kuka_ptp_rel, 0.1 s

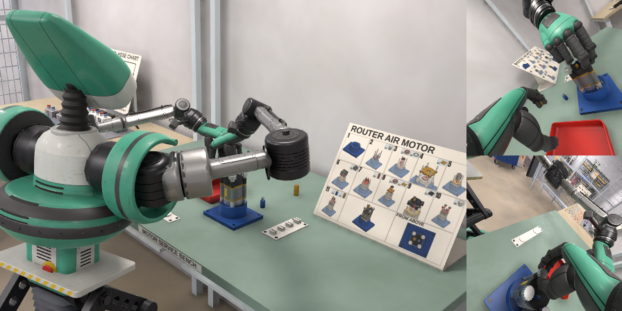R joints 111 54 -98 99 125 -67 -51, 478 -129 146, -1 -2 -100, 0 100 -2, 13, tips 13 33 123, 23 61 125, 6 61 124, -10 40 63, -21 39 57. L joints 85 17 -70 56 116 -60 -58, 622 -52 120, 5 -34 -94, -12 93 -34, 68, tips 15 -5 125, 24 -88 125, 6 -88 125, -10 -40 66, -22 -39 60. Torso joints 228. Base. Camera -747 -883 722, 81 48 -34, 51 -86 1

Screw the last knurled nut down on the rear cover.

R: PTP_REL {A1 2.21, A2 2.16, A3 -1.88, A4 4.91, A5 -7.71, A6 4.31, A7 14.48}
R: GRIP(0.0)
R: SET_thumb({thumb_x 1.1, thumb_y 4.4, thumb_z -2.0})
R: SET_index({index_x 0.0, index_y -1.9, index_z -0.7})
R: SET_middle({middle_x 0.0, middle_y -2.7, middle_z -0.8})
R: SET_little({little_x 0.7, little_y 1.2, little_z -1.6})
L: PTP_REL {A1 0.03, A2 0.10, A3 -0.03, A4 0.23, A5 -0.03, A6 0.06, A7 0.14}
L: GRIP(68.2)
